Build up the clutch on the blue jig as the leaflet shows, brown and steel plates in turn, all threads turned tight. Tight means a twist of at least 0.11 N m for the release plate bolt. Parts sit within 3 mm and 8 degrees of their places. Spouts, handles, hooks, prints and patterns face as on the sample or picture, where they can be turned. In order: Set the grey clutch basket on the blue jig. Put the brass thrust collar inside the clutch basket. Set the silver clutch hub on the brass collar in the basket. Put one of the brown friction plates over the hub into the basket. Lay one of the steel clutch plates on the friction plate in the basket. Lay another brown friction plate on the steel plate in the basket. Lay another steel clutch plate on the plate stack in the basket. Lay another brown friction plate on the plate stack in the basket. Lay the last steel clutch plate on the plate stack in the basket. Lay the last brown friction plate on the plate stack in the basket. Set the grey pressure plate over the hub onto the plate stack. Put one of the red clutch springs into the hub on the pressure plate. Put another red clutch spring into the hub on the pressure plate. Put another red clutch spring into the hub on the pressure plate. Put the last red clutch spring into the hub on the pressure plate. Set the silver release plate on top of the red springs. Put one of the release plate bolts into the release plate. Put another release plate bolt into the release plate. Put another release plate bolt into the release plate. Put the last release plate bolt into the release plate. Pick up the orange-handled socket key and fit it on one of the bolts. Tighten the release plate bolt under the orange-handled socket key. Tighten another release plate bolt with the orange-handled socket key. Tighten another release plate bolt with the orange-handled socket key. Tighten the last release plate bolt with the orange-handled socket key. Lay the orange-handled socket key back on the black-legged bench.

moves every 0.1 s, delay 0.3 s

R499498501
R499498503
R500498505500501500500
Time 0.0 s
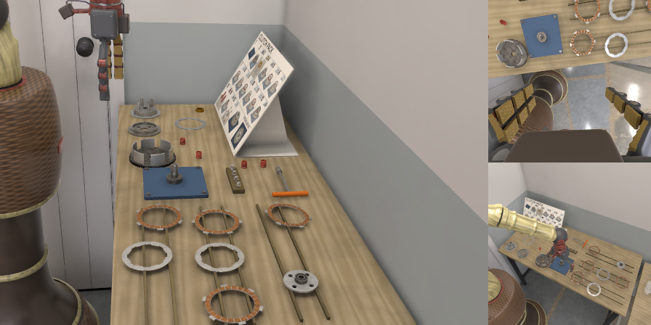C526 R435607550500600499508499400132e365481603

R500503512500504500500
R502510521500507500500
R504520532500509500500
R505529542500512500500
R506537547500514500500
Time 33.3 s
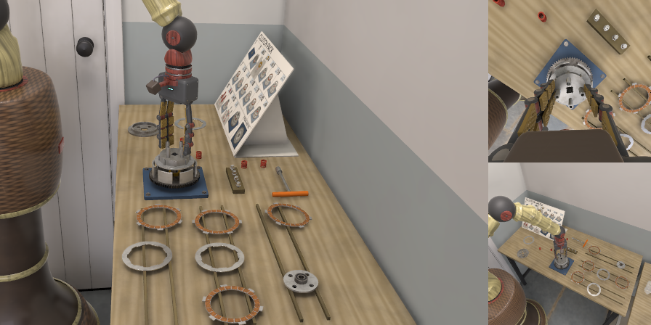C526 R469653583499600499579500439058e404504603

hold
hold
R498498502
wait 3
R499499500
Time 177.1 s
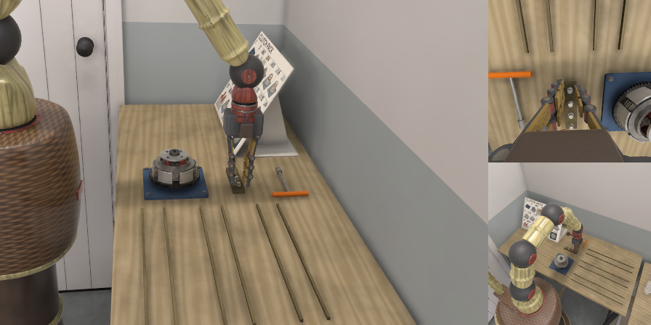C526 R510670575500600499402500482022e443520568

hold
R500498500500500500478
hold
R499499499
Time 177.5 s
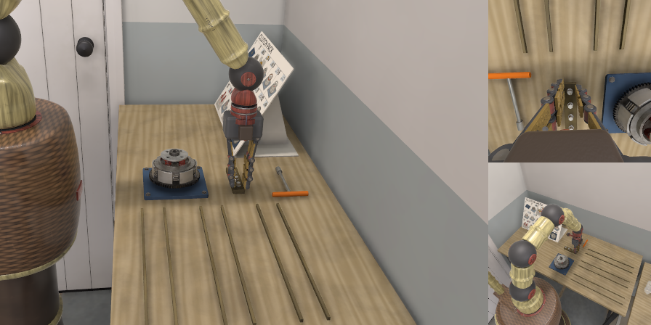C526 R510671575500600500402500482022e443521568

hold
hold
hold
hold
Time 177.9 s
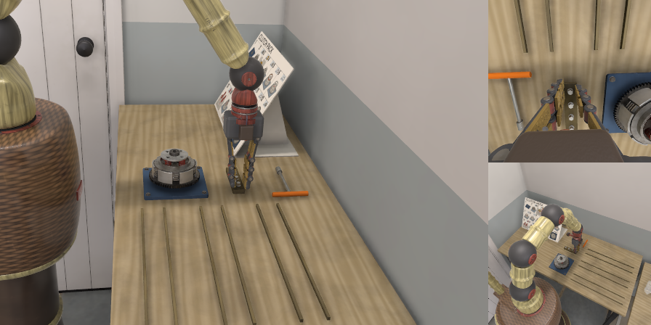C526 R511671575500600499402500482019e443521568

hold
hold
hold
hold
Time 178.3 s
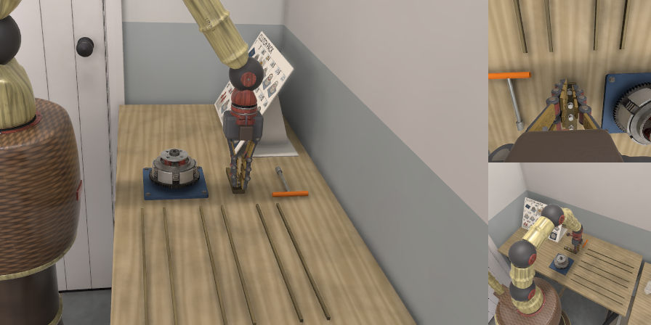C526 R511671575500600499402500482008e443521568

hold
R499494499
R499488499
R497480499
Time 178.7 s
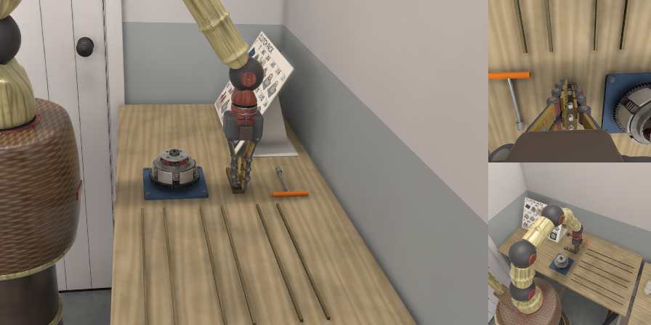C526 R511671575500600499402500482008e443521568

R493474499
R484468500
R475466500
R462467499
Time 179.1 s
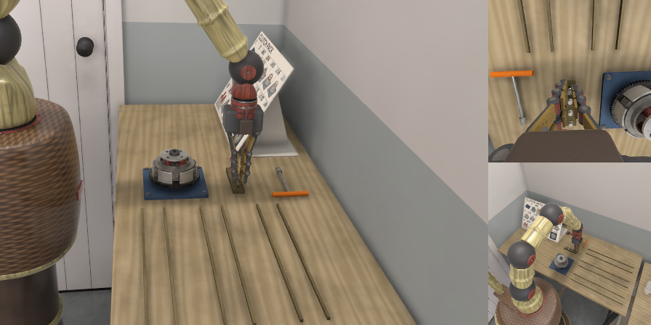C526 R510664575501600499402500482008e439516567

R453469499
R448472500
R449475500
R455484499
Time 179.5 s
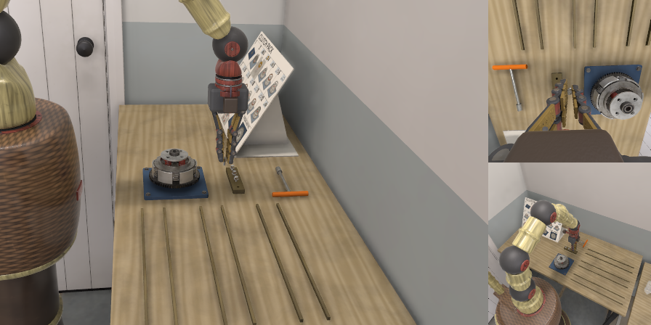C526 R496651576501600499402501482008e424504566

R464493499500501501500
R476504499
R487509499
R494511499
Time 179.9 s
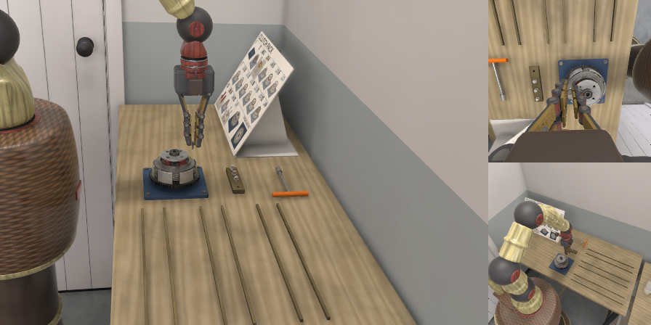C526 R477644577501600499402501482008e409496565

R498508499
hold
hold
hold
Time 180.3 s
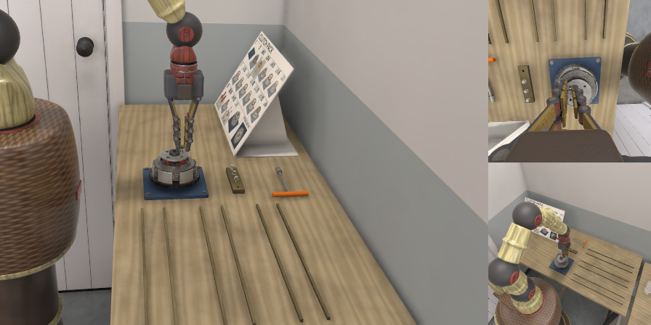C526 R474649577500600499402500482008e410497566

hold
R499500499
R499501499
R499502499
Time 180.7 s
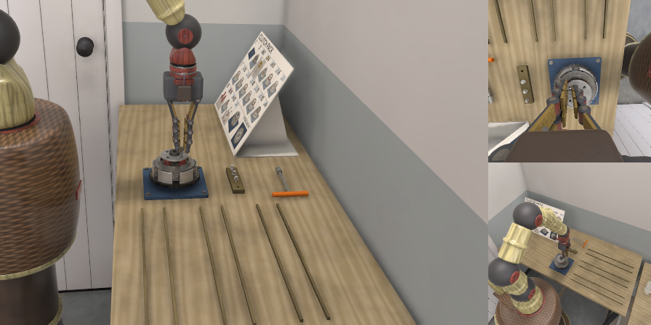C526 R474649577501600499402500482008e410497566

R499502499
R499503499
R499503499
R499502499
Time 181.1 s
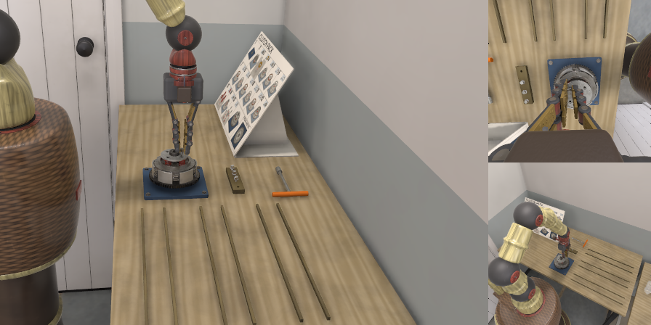C526 R474650577500600499402500482008e410498566

hold
hold
R499500499
R498498499
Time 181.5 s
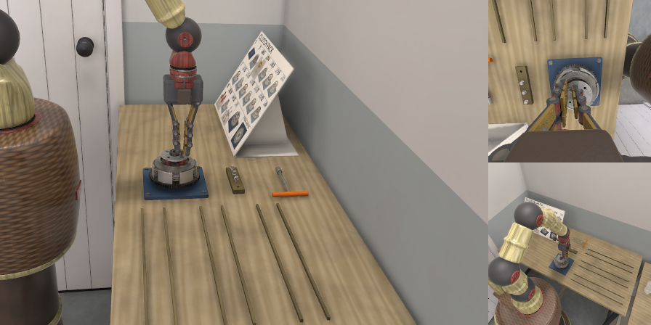C526 R474651577501600499402501482008e411498566

hold
hold
R498499498
hold
hold
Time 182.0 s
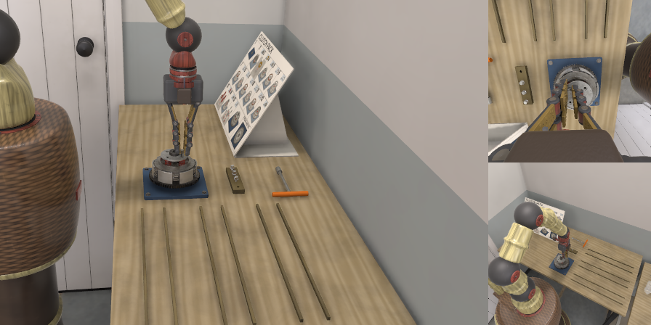C526 R474651577501600499402500482008e411498566

R499499499
R499500499
R499501499
hold
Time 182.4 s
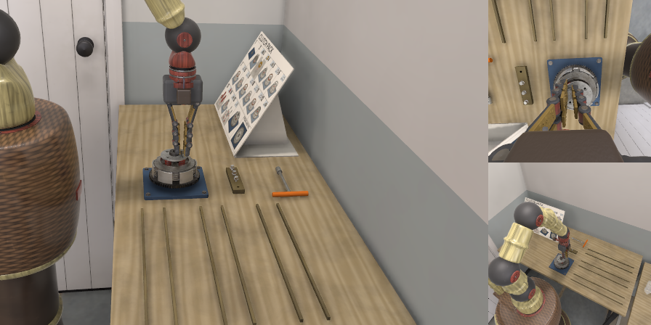C526 R474651577501600499402501482008e411498566

hold
R499499499
hold
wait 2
R499498499500500500510
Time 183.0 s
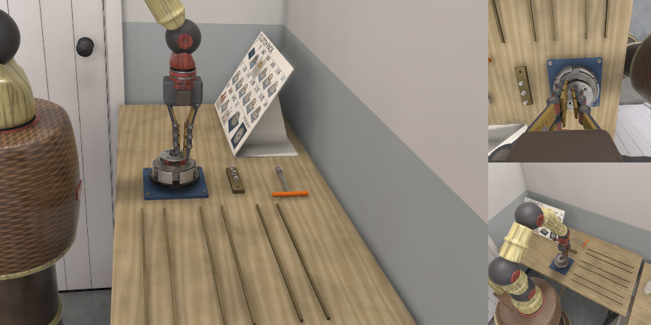C526 R474652577501600499402500482008e411498566

hold
hold
hold
hold
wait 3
